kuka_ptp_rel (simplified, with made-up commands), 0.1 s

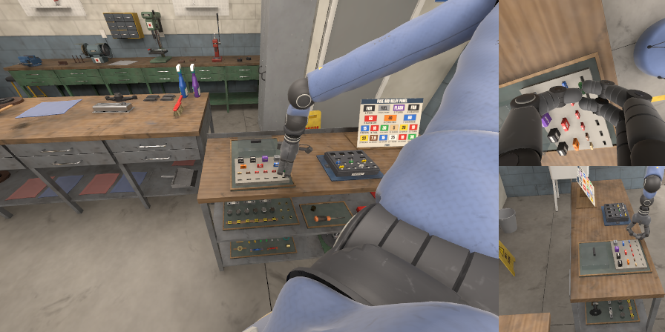R joints -12 120 -6 132 -55 3 11, 506 -551 70, 10 -6 -99, -57 81 -10, 0, tips 0 -11 158, 15 9 160, -15 6 159. Torso joints 647. Base. Head -37 40. Camera 121 -60 612, 61 -46 -65, -61 -80 0

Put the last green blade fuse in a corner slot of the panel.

PTP_REL {A1 3.29, A2 0.60, A3 -3.50, A4 -0.23, A5 0.55, A6 0.95, A7 -1.76}
GRIP(0.4)
SET_torso({t1 -2.1})
